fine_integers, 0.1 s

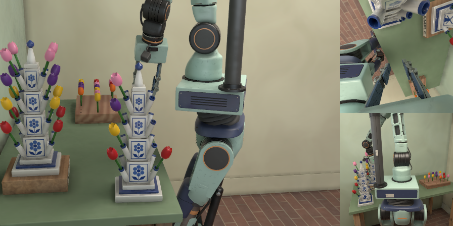R 196 191 281, 18 -27 -94, 94 32 9, 42. Base. Camera -146 1579 643, 17 -94 -29, -98 -19 3
19565,19115,28073,16643,22813,-1625,4171,0,0,0

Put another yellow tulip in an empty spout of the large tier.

24251,15918,28273,17247,22605,-1700,4172,5,4,0
